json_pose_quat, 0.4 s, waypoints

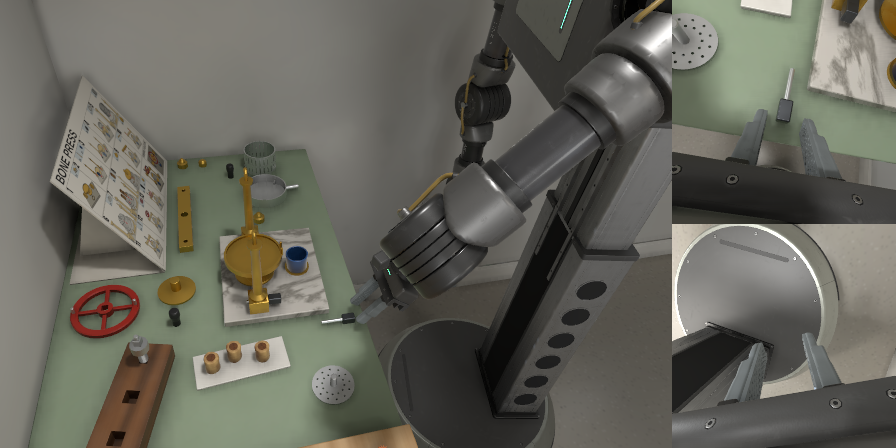R 83 -172 523, 3 24 -97, 47 -86 -19, 40. L 381 161 795, 60 12 -79, 20 -98 0, 36. Base. Camera 492 785 1572, -6 -75 -66, -100 3 6
{"right": {"position": [0.083, -0.172, 0.523], "rotation": [0.112, -0.963, -0.240, -0.043], "gripper": 0.040}, "left": {"position": [0.381, 0.161, 0.795], "rotation": [0.031, -0.941, -0.096, -0.324], "gripper": 0.036}, "base": [0.000, 0.000, 0.000]}

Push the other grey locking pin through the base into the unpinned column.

{"right": {"position": [0.084, -0.172, 0.522]}, "left": {"position": [0.394, 0.165, 0.777], "rotation": [0.036, -0.940, -0.094, -0.326]}}
